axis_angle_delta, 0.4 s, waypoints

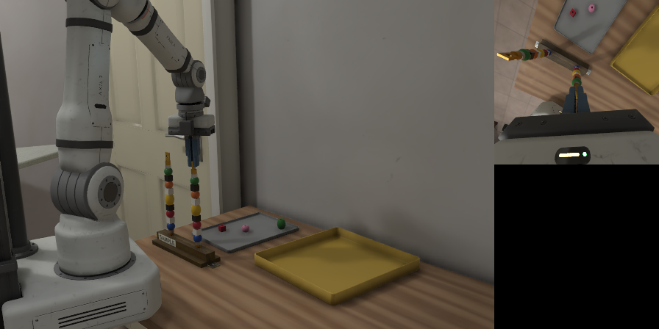R 373 205 271, 0 0 -100, 73 -68 0, 3. Base. Camera -159 -1109 614, 45 86 -24, 88 -47 -3

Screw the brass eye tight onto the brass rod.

position: 0.0 0.0 0.0; rotation: 0.00 0.00 1.00 17.2; gripper: 2.7
